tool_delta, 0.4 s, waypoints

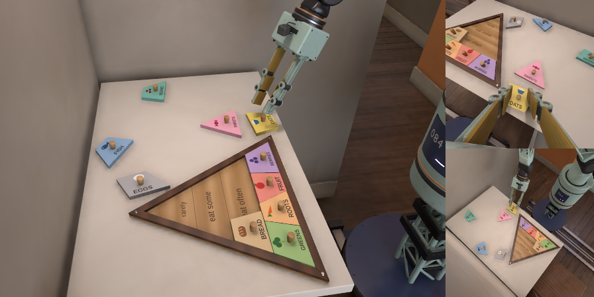R 124 617 933, -41 88 -22, -48 0 88, 44. Camera 698, 0 65 76, 100 0 0

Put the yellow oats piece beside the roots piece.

R483500532500500500500
